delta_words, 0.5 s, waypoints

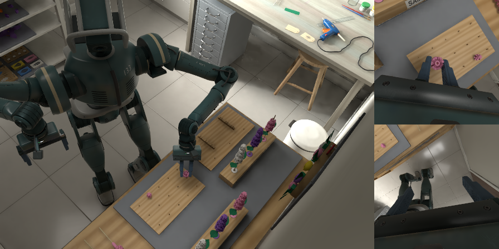R -374 984 553, 0 100 0, -86 0 -52, 110. L 97 1251 635, 3 84 -54, -100 0 -5, 24. Base. Camera 1369, 7 82 58, 100 -8 0

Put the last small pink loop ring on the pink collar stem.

R right 0 L right 137 up 70 away 121 tipaway 0 close 3 B500500500
